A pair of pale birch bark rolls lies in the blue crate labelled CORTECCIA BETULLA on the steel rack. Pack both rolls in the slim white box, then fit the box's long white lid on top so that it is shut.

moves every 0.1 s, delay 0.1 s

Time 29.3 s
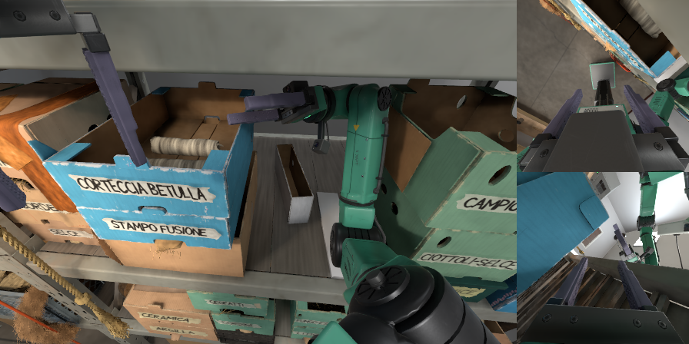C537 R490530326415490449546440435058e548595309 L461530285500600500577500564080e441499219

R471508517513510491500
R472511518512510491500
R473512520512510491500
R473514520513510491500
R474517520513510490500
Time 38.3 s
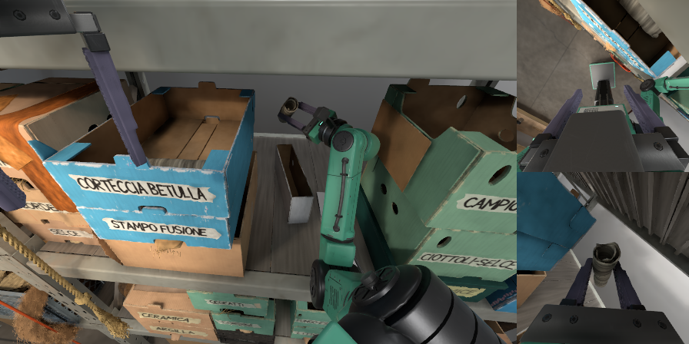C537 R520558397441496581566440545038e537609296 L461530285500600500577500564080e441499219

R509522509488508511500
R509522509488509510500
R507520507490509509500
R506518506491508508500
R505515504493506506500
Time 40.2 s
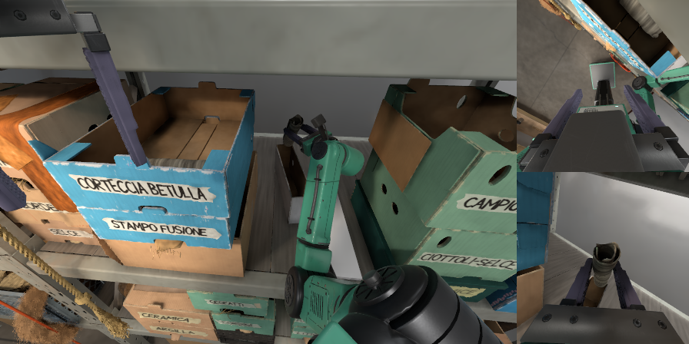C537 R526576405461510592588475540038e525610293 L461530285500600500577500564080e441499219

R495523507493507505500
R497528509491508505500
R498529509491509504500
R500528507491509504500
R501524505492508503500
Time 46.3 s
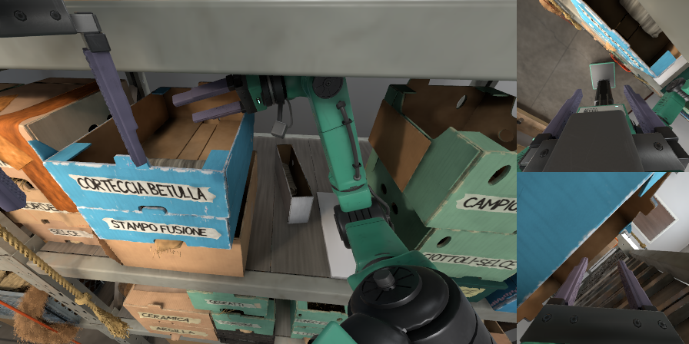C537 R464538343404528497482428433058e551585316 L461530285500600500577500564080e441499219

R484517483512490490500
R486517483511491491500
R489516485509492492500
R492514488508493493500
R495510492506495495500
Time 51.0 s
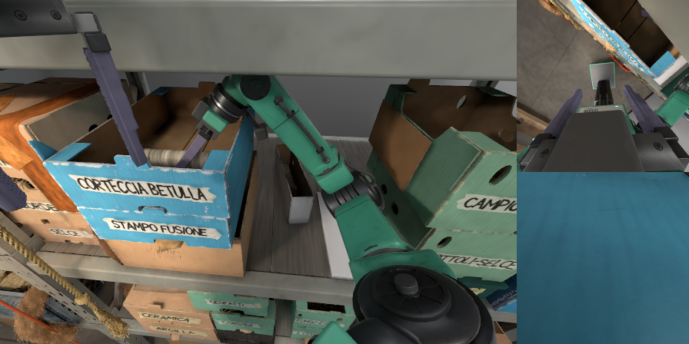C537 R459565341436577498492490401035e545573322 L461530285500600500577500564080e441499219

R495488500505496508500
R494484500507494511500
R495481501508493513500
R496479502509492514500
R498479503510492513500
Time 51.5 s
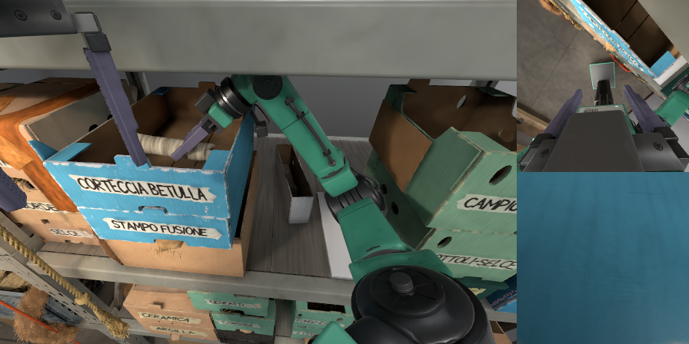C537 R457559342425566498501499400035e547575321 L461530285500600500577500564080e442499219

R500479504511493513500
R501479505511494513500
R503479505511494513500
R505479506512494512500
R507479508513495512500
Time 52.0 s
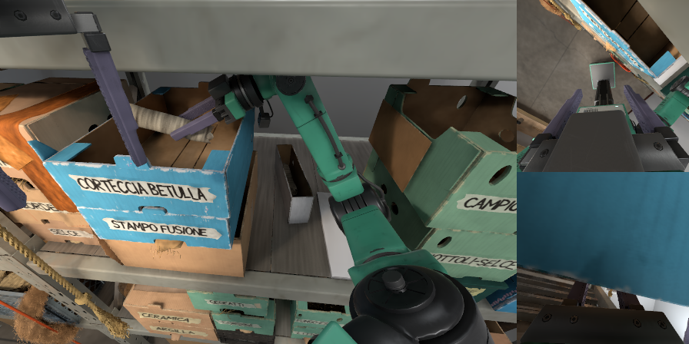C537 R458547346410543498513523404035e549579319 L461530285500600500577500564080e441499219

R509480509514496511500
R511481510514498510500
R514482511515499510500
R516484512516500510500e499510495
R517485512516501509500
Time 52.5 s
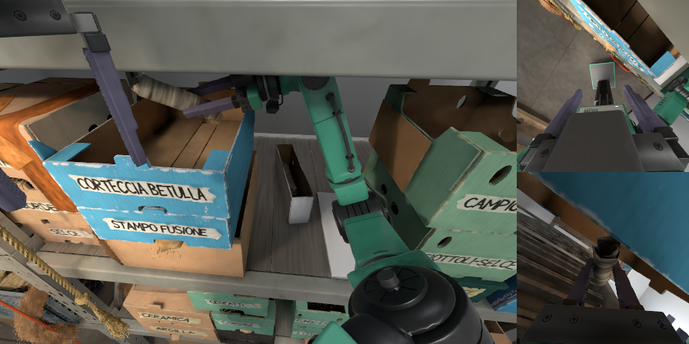C537 R464536352403524503510551415035e550582317 L461530285500600500577500564080e441499219

R518488513516503508500
R519490513516504508500
R519491513515504508500
R518493514515505507500
R518496515516507506500
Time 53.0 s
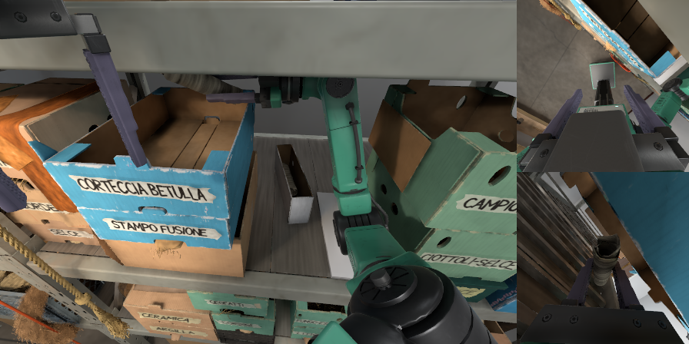C537 R475531361401506513496575434035e550588314 L461531285500600500577500564080e441499219

R519497514516508505500
R520498513515509504500
R520499514514510504500
R520500513514511503500
R521502513514512502500
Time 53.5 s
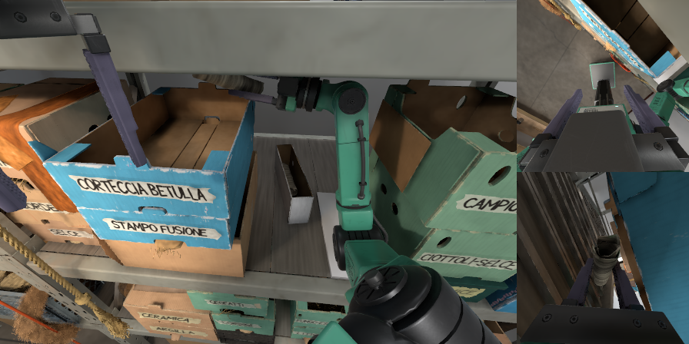C537 R486531370405491530479590461035e550595309 L461531285500600500577500564080e441499219

R521503513513513501500
R521502512512513500500
R522502512511513499500
R523503511511514499500
R522503511511515498500
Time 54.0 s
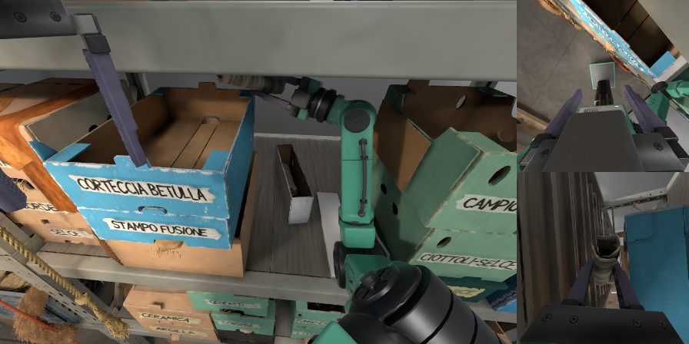C537 R498533378415482549473596489035e550601303 L461531285500600500577500564080e441499219

R522503511510515497500
R522503510509515496500
R522503509509515495500
R522504509508515494500e497507493
R522504509507515494500
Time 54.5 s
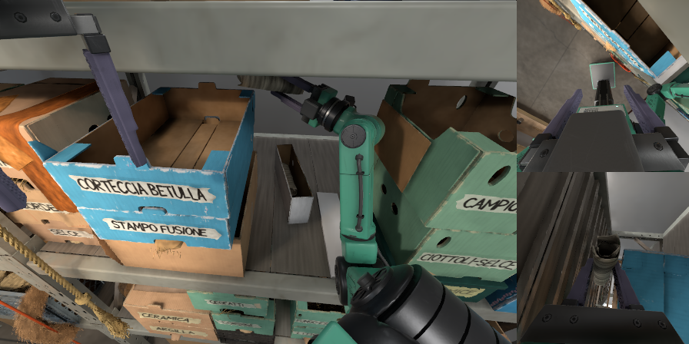C537 R511535385430477568481597514035e550606297 L461531285500600500577500564080e441499219

R520505508507515492500
R519506508506514491500
R516508508505513490500
R513510507505513488500
R510512506504512487500
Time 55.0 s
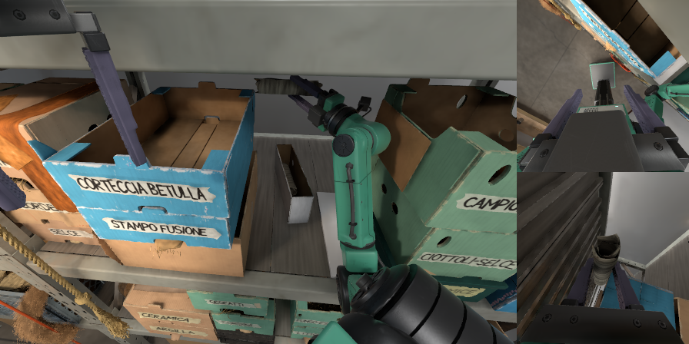C537 R521539390446479582504596528035e550608293 L461530285500600500577500564080e441499219

R508513505503511486500
R505514505502510485500
R503515504502510485500e498502496
R502515503501509485500e498503496
R502515502501508484500e501502496
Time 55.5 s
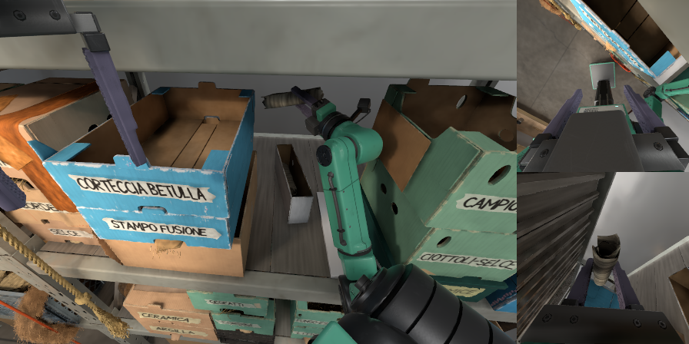C537 R525547394458487590533590529035e551609290 L461530285500600500577500564080e441499219

R502515501501508484500
R501515500500507484500
R501515500500507483500
R501515500500507483500
R500515499500507484500
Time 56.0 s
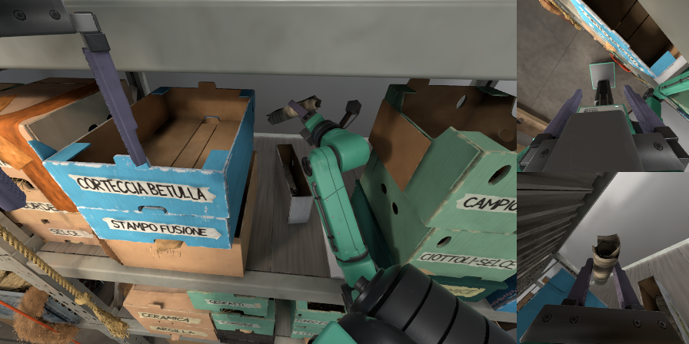C537 R526557396471499596566572521035e552610288 L461530285500600500577500564080e441499219

R500514499500507484500
R501514499499506483500
R501514498499506483500e501501498
R502514497499506484500e499502497
R502514497499506484500
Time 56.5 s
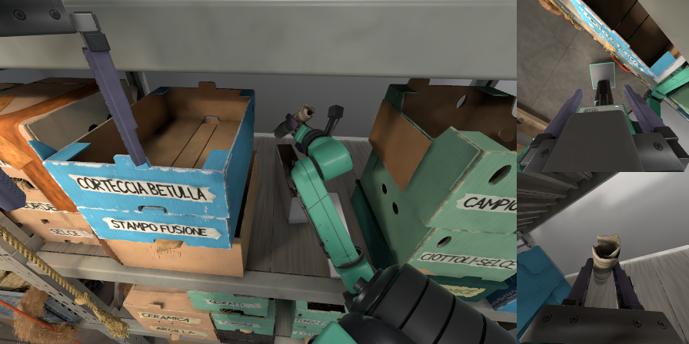C537 R526566396484507598587547511035e554611286 L461530285500600500577500564080e441499219

R501514497499506483500
R501514497499506483500
R501513497499505485500
R501511497499505487500
R501509497500504489500
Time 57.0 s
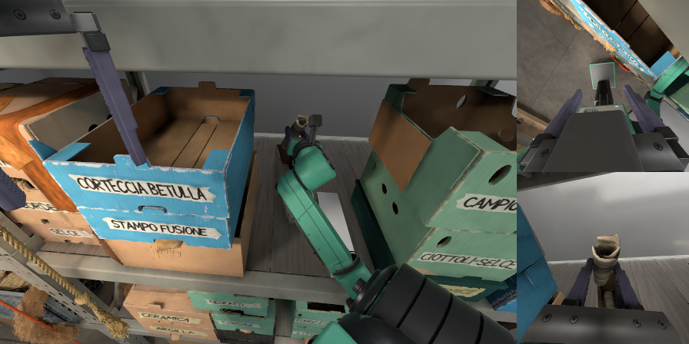C537 R527573395497512599598521501035e555611284 L461530285500600500577500564080e441499220

R501506497500503492500
R501502497500501496500
R500500498
R500499498500500500500
hold
R499500498
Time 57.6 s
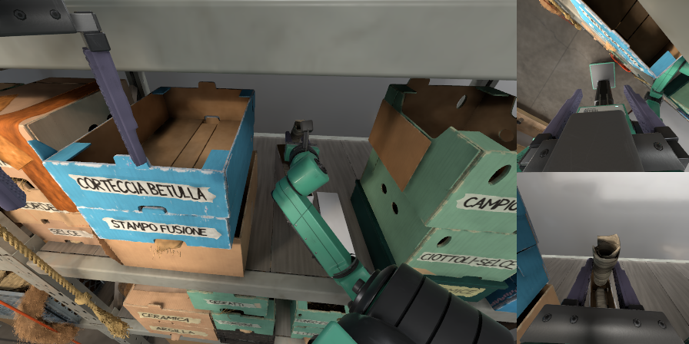C537 R528577395503513599600508496035e556611284 L461530285500600500577500564080e441499220

R499509499498500499500
R500520499496500499500e498503494
R500530498495500499500e498504490
R500534498494499499500e500503489
R500532498494499499500e500502491
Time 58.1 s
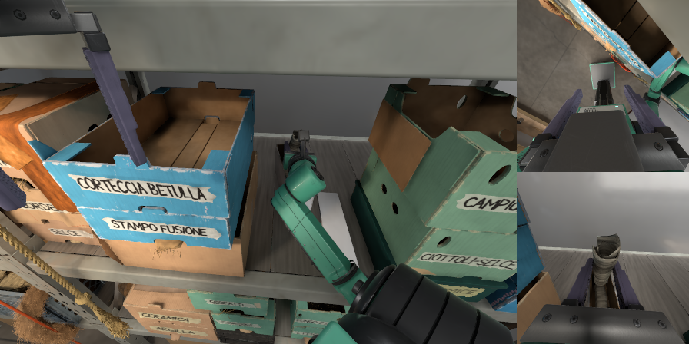C537 R527587395503519598600507496035e556612281 L461530285500600500577500564080e441499219

R500526497495499499500e501502493
R500519497496500499500
R500512498497500500500
R500506498
hold
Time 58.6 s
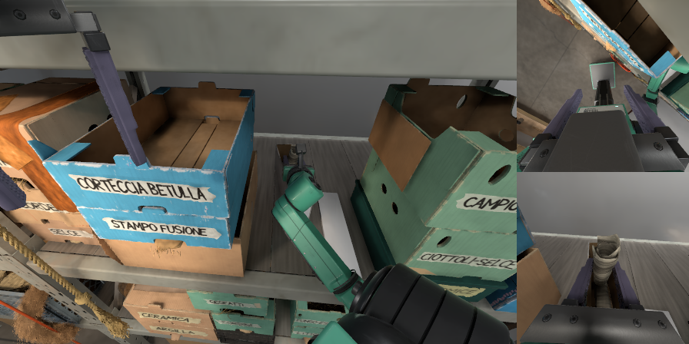C537 R527599394502527596600505496035e556613277 L461530285500600500577500564080e441499220

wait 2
R500498498500500500540
R499498498500500500540
R499498498501500500540
R500499498501500500527
hold
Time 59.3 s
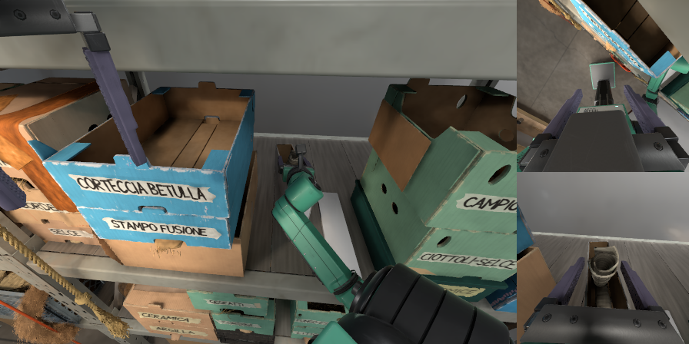C537 R527599394502526596600505496075e556613277 L461530285500600500577500564080e441499220

hold
hold
hold
hold
R505497497497503499500
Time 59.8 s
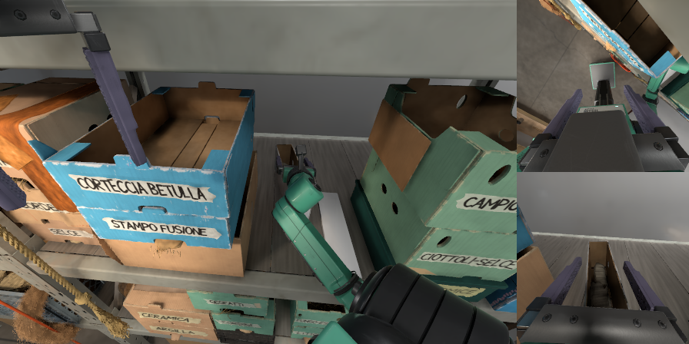C537 R527599394502526596600505496080e556613277 L461530285500600500577500564080e441499220

R512496495494506498500
R519496491491507498500
R525496488488509498500
R531497486487508498500
R534500484486506499500e504496507
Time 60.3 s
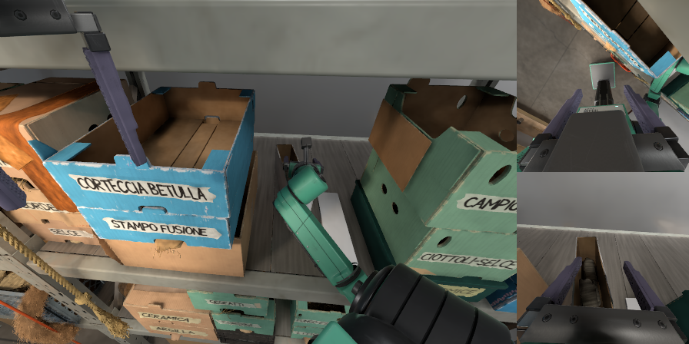C537 R534598392511536593599502487080e557611280 L461530285500600500577500564080e441499220

R535507480485504500500e505497500
R534514477485501501500e508499492
R529523474487498502500
R522530473490496502500
R514532472492496502500
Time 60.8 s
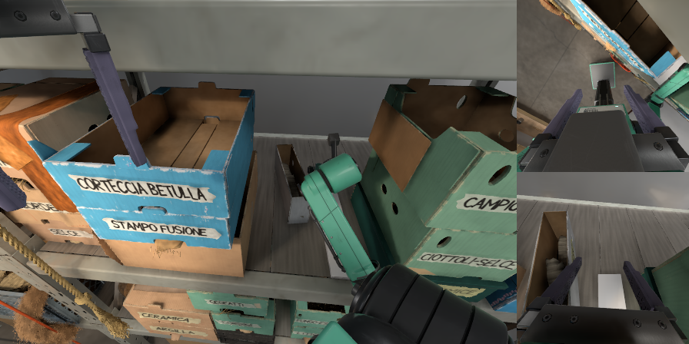C537 R554605381516561577598497482080e561611277 L461530285500600500577500564080e441499219

R508531471494496502500
R504527473496496502500e497503466
R502521477498497501500e502499470
R501514482498498501500e508494477
R501509487e508493484
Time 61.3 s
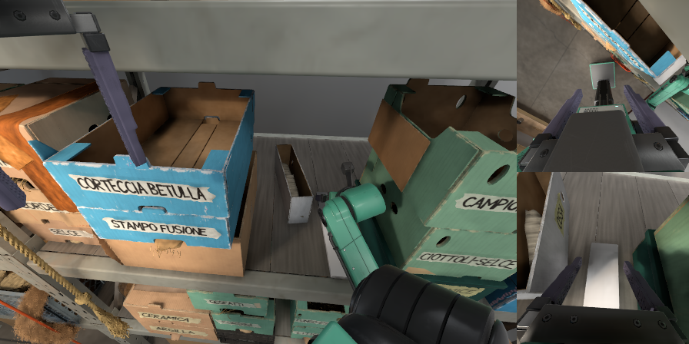C537 R558621367508569572599499490080e563612258 L461530286500600500577500564080e441499220

R500504493e505496492
R500501497e502499497
hold
hold
hold
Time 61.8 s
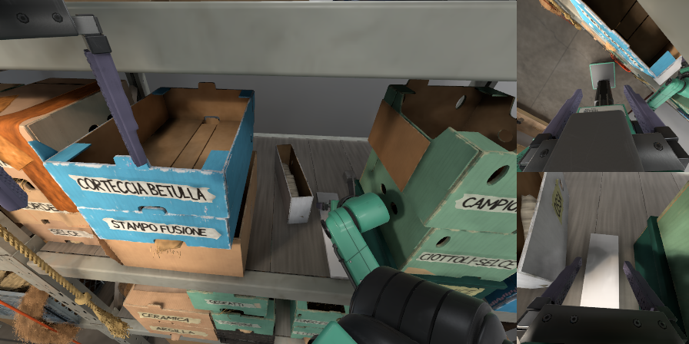C537 R558624364507570571600500491080e565610254 L461531286500600500577500564080e441499220

hold
R500505498
R500512498501499500500e503497494
R500514499e507495493
R500512499e506496495
R500508498500500500500e503498497
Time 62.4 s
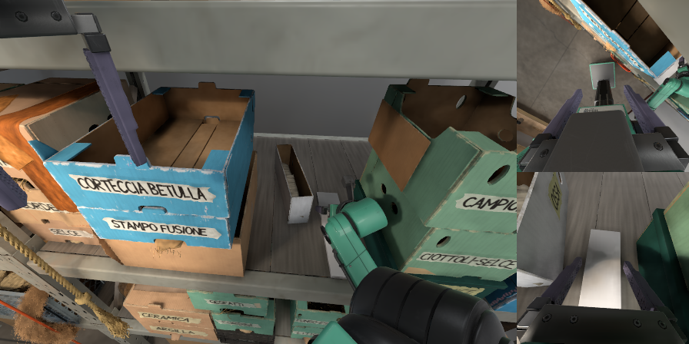C537 R559628364506570572600500491080e566609252 L461530286500600500577500564080e441499220

R499504498
R499501498
hold
hold
hold
R500499499500500500494
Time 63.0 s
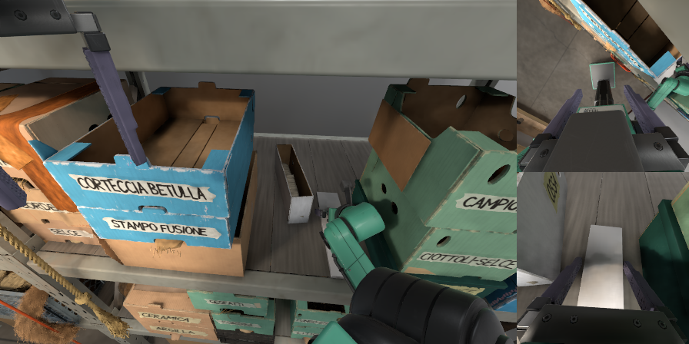C537 R558631364506570571600500491080e567608251 L461530286500600500577500564080e441499220

hold
hold
R500499498500500500494
hold
hold
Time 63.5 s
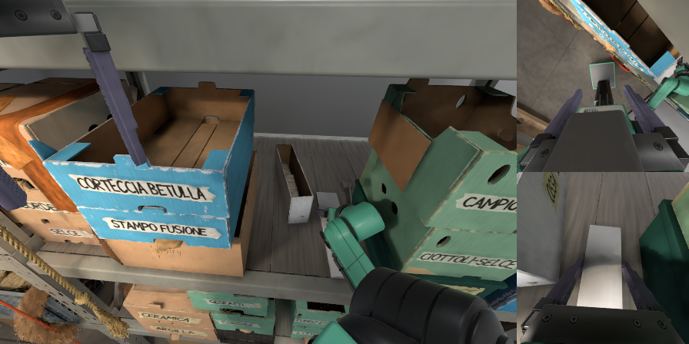C537 R558631364506570571600500491071e567608251 L461530286500600500577500564080e441499220

R500499498500500500494
hold
hold
hold
R502495502503503498508
R504490506506506496500
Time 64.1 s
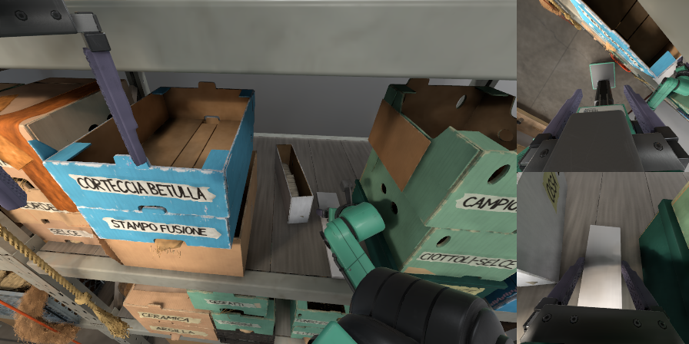C537 R558631364506570571600500491069e567608251 L461530286500600500577500564080e441499220

R504484510509509494500
R503477511510511492500
R502466510508512493500e485510521
R501457509506513495500e487508531
R497453507503510498500e491504539
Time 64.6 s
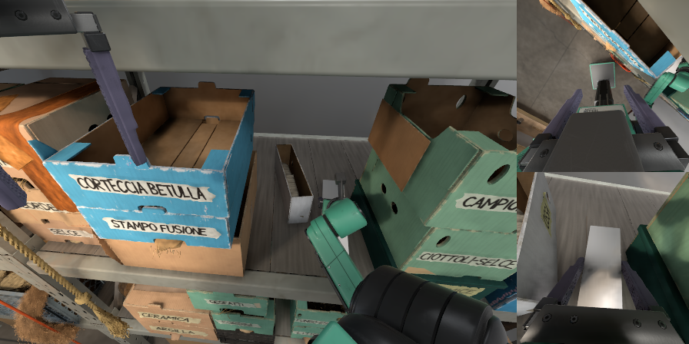C537 R560621369526558577596492474070e561612257 L461530286500600500577500564080e441499220

R491454506500506503500e492500544
R480460509498501508500e489497547
R468469514498496511500e486495546
R461483521497492512500e485493539
R459494527496489511500e485492533
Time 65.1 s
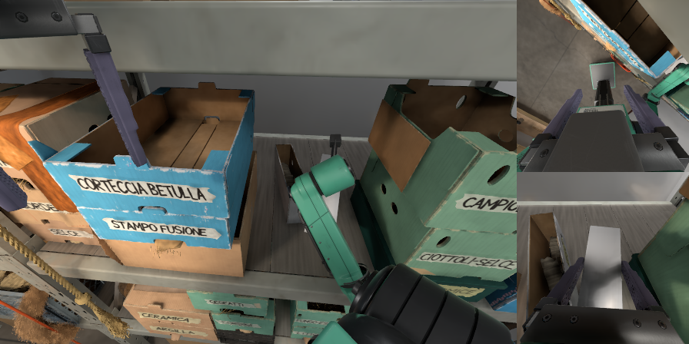C537 R552599375528560575594499466070e554612280 L461530285500600500577500564080e441499220

R461499533496487509500e487490530
R466500536496485507500e490487529
R472500537497484504500e494484527
R479501535497484502500e497483525
R485502529497486501500
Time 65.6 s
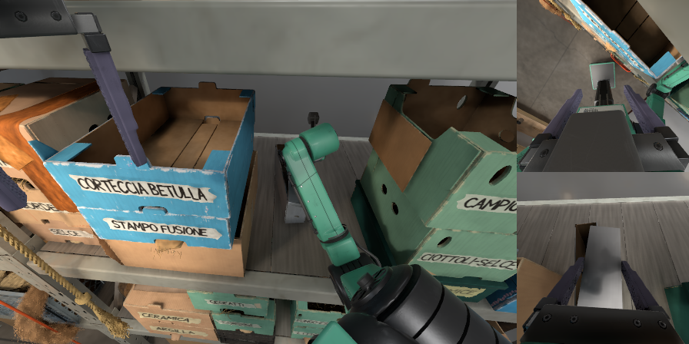C537 R533598394500569572599511489070e548605298 L461531285500600500577500564080e441499219

R490501523498488501500
R494500516500491501500
R496500510500494500500e506492506
R498501504500497500500
R500499500
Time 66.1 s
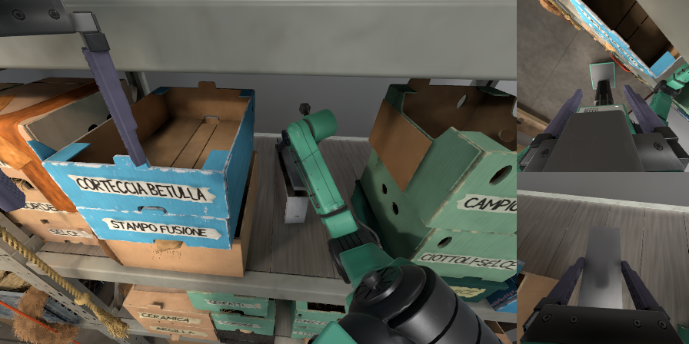C538 R527598406486572568599512508070e549598306 L461530285500600500577500564080e441499219

hold
hold
hold
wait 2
R500500498
hold
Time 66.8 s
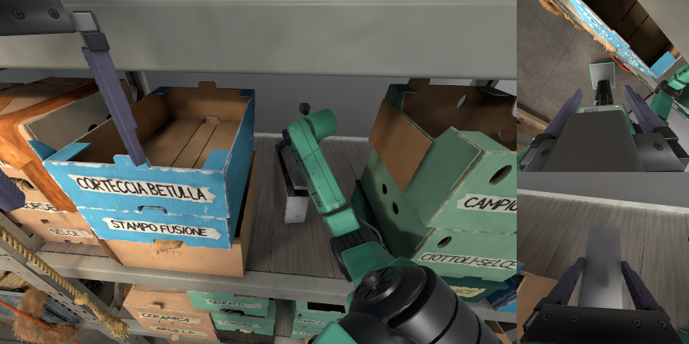C538 R527599407485572568599512509070e550597307 L461530285500600500577500564080e441499219

hold
hold
R499499500501502499500
R498500502503505498500
R498505502
R499509499
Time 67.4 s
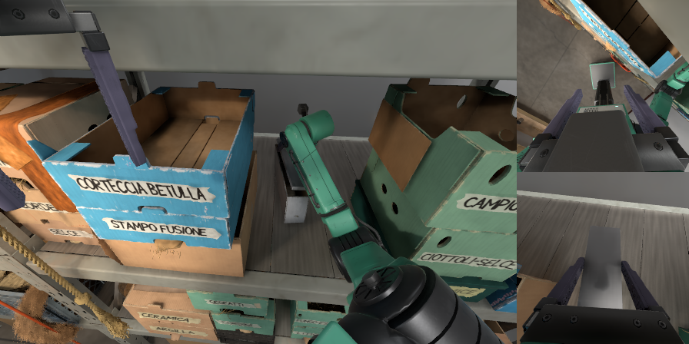C537 R527599408489571570599511505070e549598306 L461530285500600500577500564080e441499219

R500506498
R501502497
R501500493
R500499489
R500499491
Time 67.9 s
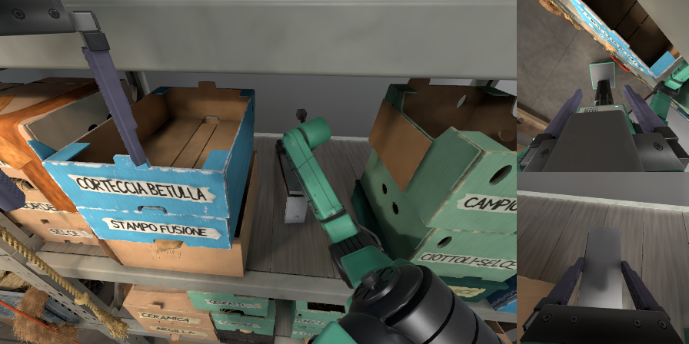C538 R527602407489570571599510505070e550600304 L461530285500600500577500564080e441499219

R500499496501500500500
R500500498502500500500
R500501498503500500500
hold
hold
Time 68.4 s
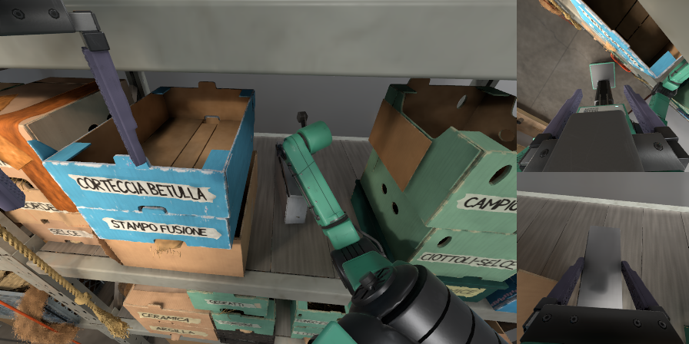C537 R527603405489568572599510505070e550602302 L461530285500600500577500564080e441499219

hold
R497499499501501499510
R495499498
R494499498
R494499498
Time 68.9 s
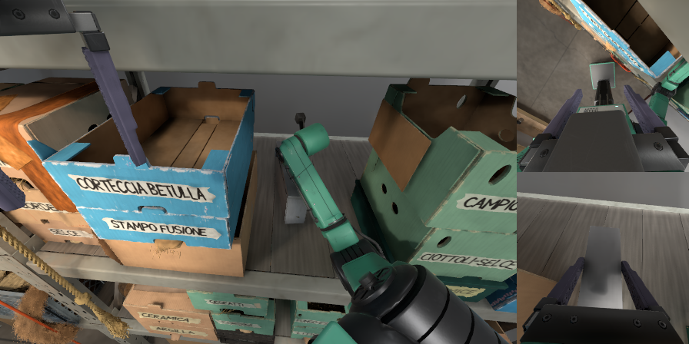C537 R526603405491567573599509504070e550602302 L461530285500600500577500564080e441499219

R496499498500500499500
R498500498500500498497
R499501498501500494500
R499502498501500491500
R500503498500500493497
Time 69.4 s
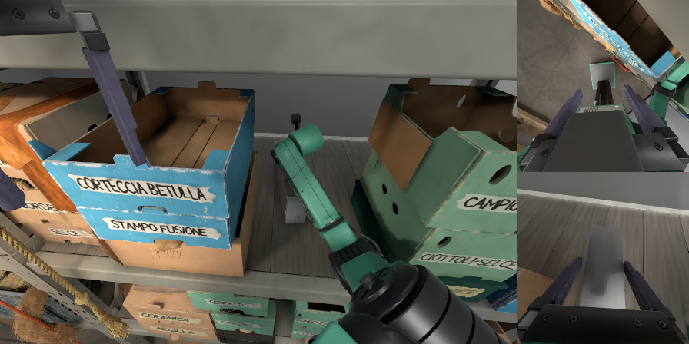C537 R524604405493568573600506504079e550602302 L461530285500600500577500564080e441499219

R500502498500500497500
R500501498500500499497
hold
R500499499500500500497
R500499499
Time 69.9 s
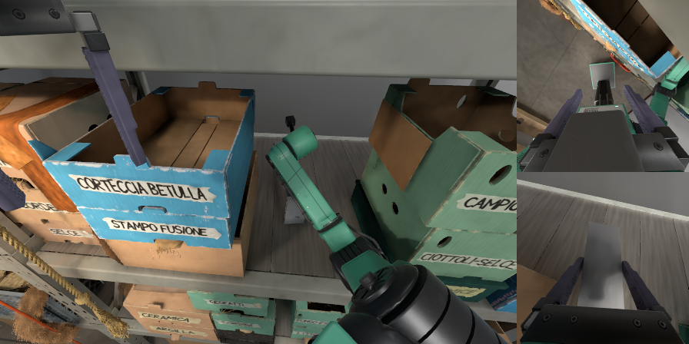C537 R524605405498568573600498504072e550601302 L461530285500600500577500564080e441499219

R499499499500500500509
R499499498
hold
hold
hold
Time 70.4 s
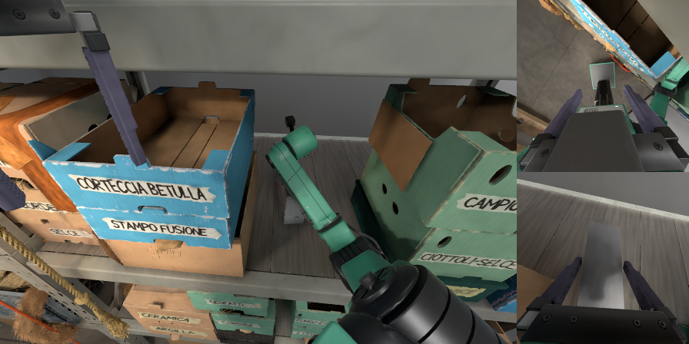C537 R524605405498568573600498504080e550601302 L461530285500600500577500564080e441499219

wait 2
R500490499
R500481498
R500479490
R500481480e499502497
R500486470e500508490
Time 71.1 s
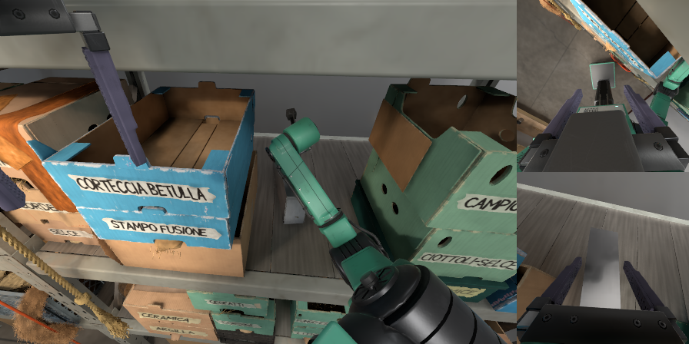C538 R524599404498568573600498504080e550600304 L461530285500600500577500564080e441499219

R499492464
R499497469500500500500
R498501478
R499502489
hold
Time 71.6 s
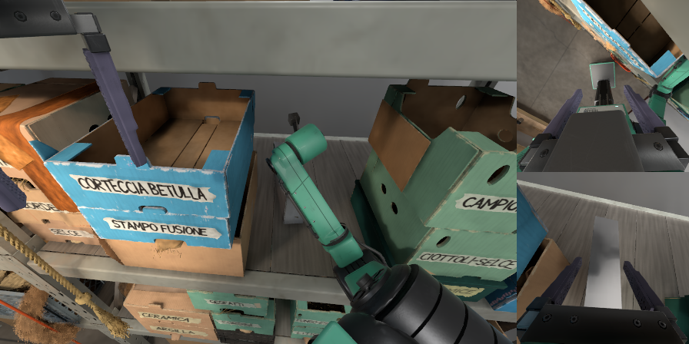C537 R524596389498567574600498505080e551605298 L461530285500600500577500564080e441499220

hold
hold
R500500497500500500460
R501501496500500500460 L500499497
R502502497500500500460
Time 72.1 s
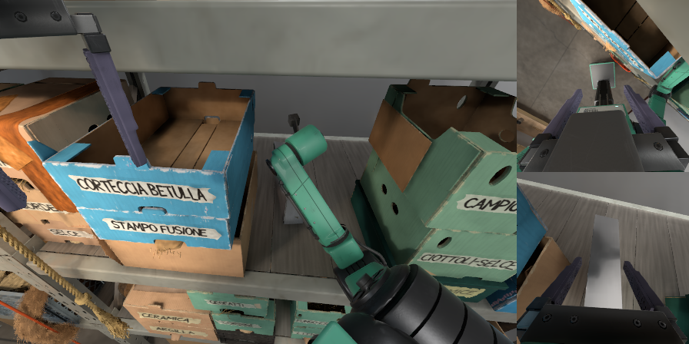C538 R524597388498568573600498504075e552605297 L461531285500600500577500564080e441499219

R502503499500500500461
R501504499
R500504499
R499504498
R499504498
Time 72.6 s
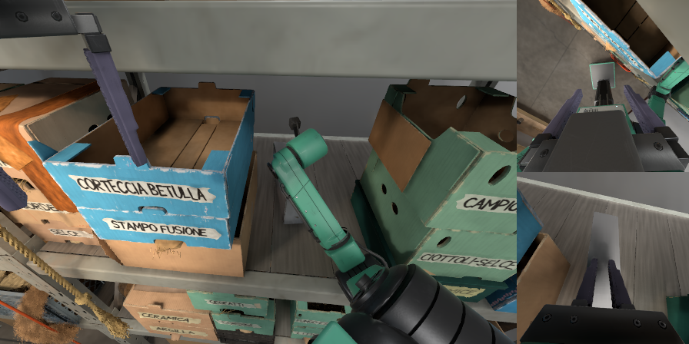C537 R524599388498568573600498504020e552606295 L461531285500600500577500564080e441499219

R499503498
R499502498
R500501498
hold
hold
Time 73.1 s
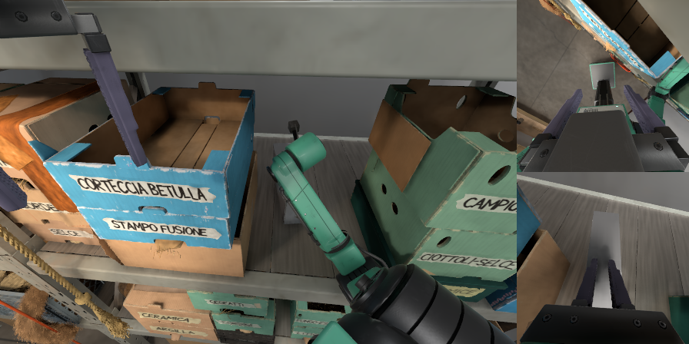C537 R524601388498568573600498504020e552607294 L461530285500600500577500564080e441499219

hold
R500500499
R500502499
R500502498
R500502498
hold
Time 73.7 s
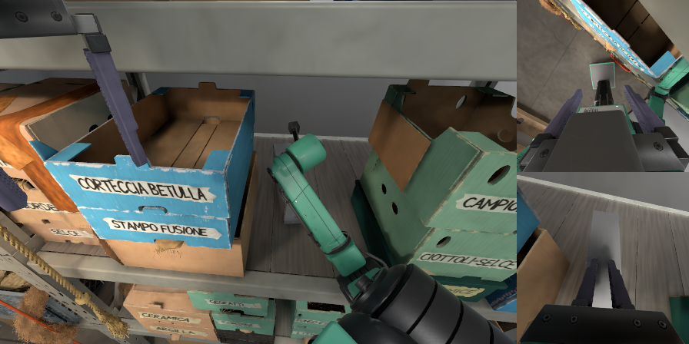C537 R524602389498568574600498504020e553607294 L461530285500600500577500564080e441499220

R500500500
R500494500
R500487500
R500489499
R499495498
